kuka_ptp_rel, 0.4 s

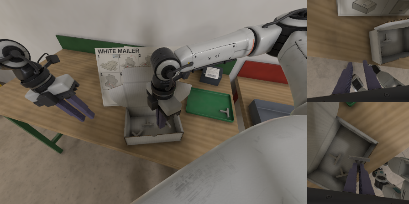R joints 98 52 -104 126 -90 81 -16, 358 -199 127, -1 -1 -100, -100 2 1, 7. L joints 99 21 -104 76 -63 73 -155, 505 38 162, -13 -28 -95, -40 -86 31, 30. Torso joints 385. Base. Head -30 48. Camera 138 -39 552, 58 -33 -74, -50 -87 0

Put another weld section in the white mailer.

R: PTP_REL {A1 -9.02, A2 -4.87, A3 -3.45, A4 -8.84, A5 -8.39, A6 -6.92, A7 -8.31}
R: GRIP(0.1)
L: PTP_REL {A1 -0.05, A2 0.06, A3 0.00, A4 0.02, A5 -0.01, A6 -0.04, A7 -0.06}
